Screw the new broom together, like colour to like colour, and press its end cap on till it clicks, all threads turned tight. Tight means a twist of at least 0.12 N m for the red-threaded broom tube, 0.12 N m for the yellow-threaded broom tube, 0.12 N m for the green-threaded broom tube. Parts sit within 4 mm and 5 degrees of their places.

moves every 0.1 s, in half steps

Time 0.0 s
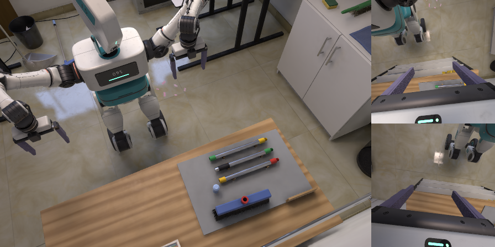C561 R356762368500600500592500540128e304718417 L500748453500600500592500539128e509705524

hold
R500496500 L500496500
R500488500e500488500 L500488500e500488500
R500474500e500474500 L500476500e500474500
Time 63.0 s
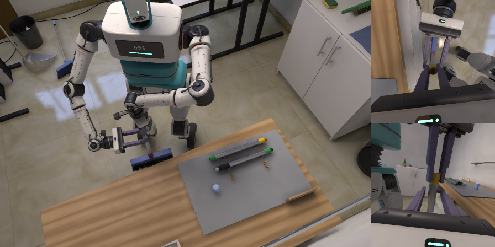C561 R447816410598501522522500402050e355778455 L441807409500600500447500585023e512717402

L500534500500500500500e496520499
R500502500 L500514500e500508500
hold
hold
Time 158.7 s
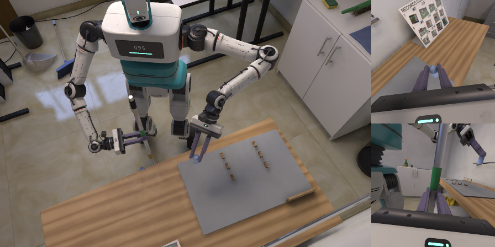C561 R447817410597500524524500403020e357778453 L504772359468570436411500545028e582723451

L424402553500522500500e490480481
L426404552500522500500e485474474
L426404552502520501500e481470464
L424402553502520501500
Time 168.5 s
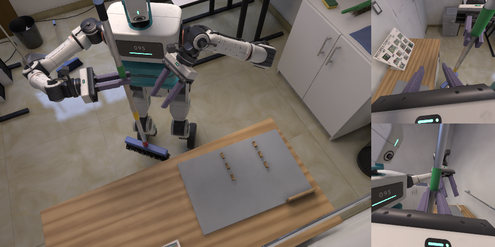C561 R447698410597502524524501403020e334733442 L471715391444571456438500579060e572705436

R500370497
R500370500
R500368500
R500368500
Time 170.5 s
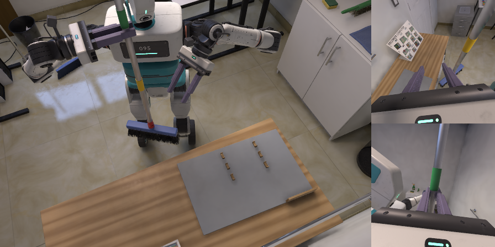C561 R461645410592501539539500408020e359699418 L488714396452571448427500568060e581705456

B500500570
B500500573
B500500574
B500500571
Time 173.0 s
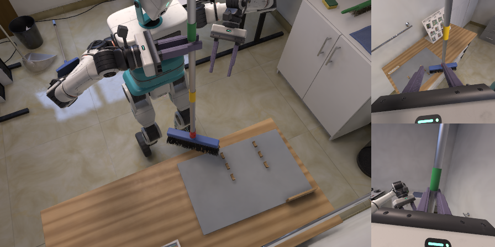C561 R510646394596501527527500404020e390695388 L530715422480571432404500529060e587705517

R524500420500546500500e472460523
R523500419499546502500
R520498419499546502500
R520498419499546502500
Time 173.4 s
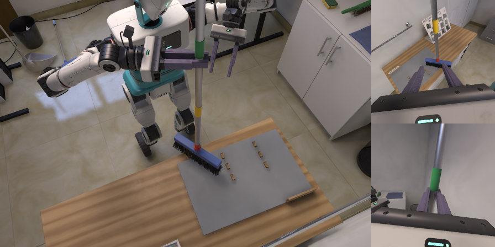C561 R515646378600501497497500400020e386685394 L530715422480571432404500529060e587705517

R519498421500546500500
R519500421502546501500
R517500422502546501500
R515502425499544502500
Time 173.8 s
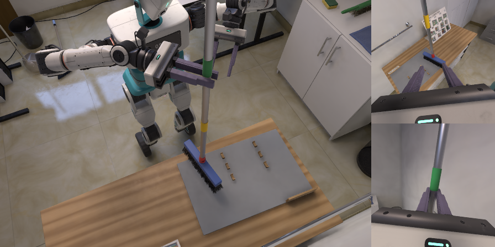C561 R520647358591501460460500409020e389670404 L530715422480571432404500528060e587705517

R511508435499538502500e544450541
R508520448500532503500e540474521
R503532466502522501500e523494501
R500538482500512500500e508508491
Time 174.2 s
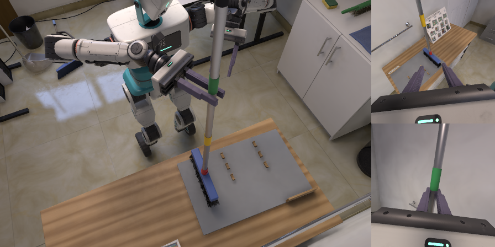C561 R522651347580501440440499420020e397664408 L530715422480571432404500528060e587705517

R500538494e499514486
R500536500e496514486
R499524502502500501500
R499516502
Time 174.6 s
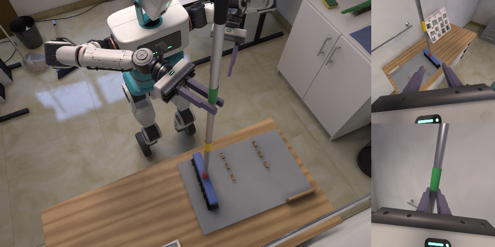C561 R522658346579501438438499421020e396667405 L530714422480571432404500529060e587705517

R502514501
R503516500
hold
hold
R501500498
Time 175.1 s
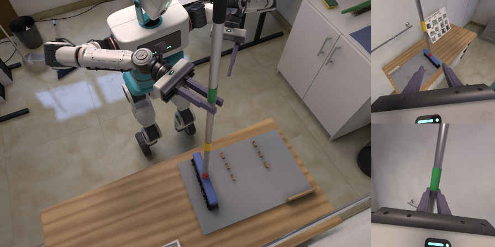C561 R522658347579500438438499421020e396667405 L530715423480571432404500529060e587705517

hold
R500500500500500500500
hold
hold
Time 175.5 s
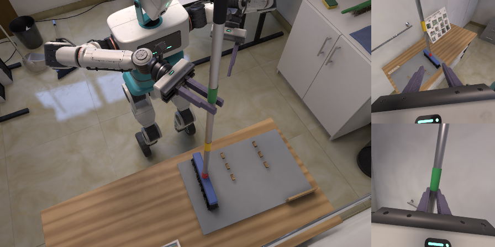C561 R522658346579501438438499421020e396667405 L530715422480571432404500529060e587705517

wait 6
R500500500500500500540
R500500500500500500540
R500500500500500500540
R500500503500500500540
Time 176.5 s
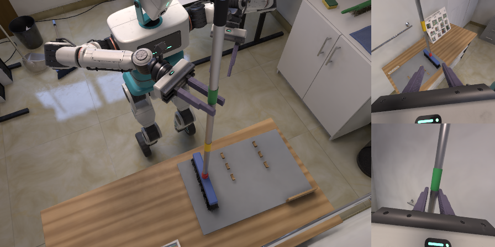C561 R522658346579501438438499421031e396667405 L530715422480571432404500529060e587705517

R499500502500500500539
hold
hold
hold
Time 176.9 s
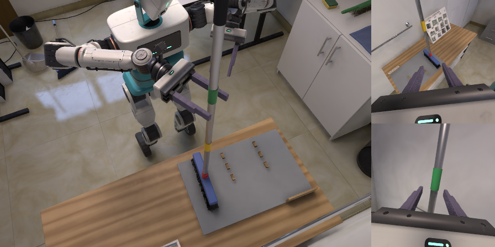C561 R522658346579501438438499421070e396667405 L530715422480571432404500529060e587705517

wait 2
R499502502
R489510509
R476514519502500501500
R458510533
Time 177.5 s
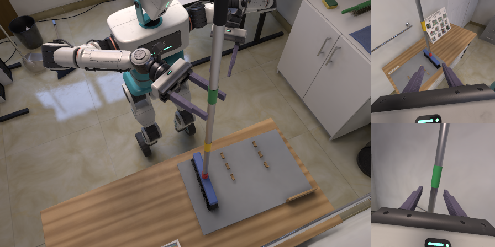C561 R519660348579501438438500421070e393668405 L530715422480571432404500529060e587705517

R444502546e439500518
R437500551e433502522
R441500547e438514513
R457502534e456520502
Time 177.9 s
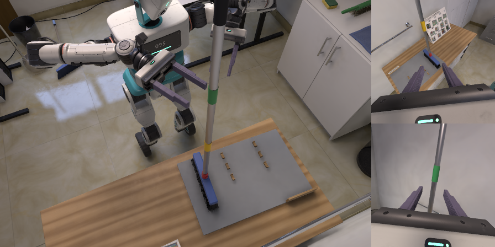C561 R506660359579501438438500421070e379670408 L530714423479571432404500529060e587705517

R473502522
R488502511
hold
hold
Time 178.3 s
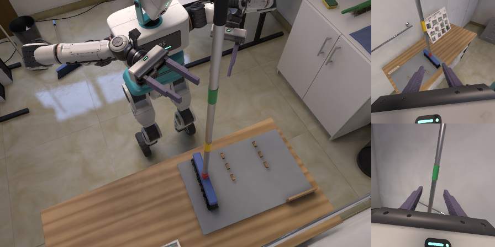C561 R502660362579501438438499421070e375672408 L530715422480571432404500529060e587705517

hold
hold
hold
hold
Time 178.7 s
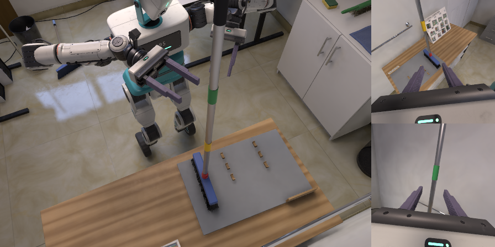C561 R502660362579501438438499421070e375672408 L530715422480571432404500529060e587705517

hold
hold
hold
hold
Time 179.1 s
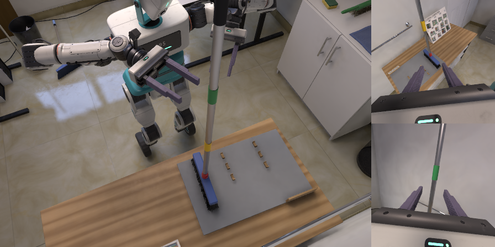C561 R502660362579501438438499421070e375672408 L530715422480571432404500529060e587705517

done
